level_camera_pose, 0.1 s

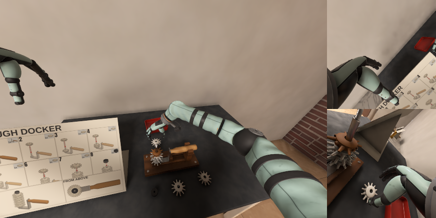R -26 469 399, 0 100 0, -100 0 -3, 57, tips 13 4 104, 20 75 105, 6 74 105. L -327 134 260, 0 100 0, 14 0 -99, 81, tips 13 10 103, 18 -89 104, 3 -90 105. Base. Camera 531, 2 58 82, 100 -3 0
R493617350500600500400500497057t500500500i500500500m500500500 L418534315500600500514500401081t500500500i500500500m500500500 B500500500

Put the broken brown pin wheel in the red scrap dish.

R494613349499600500401499512058
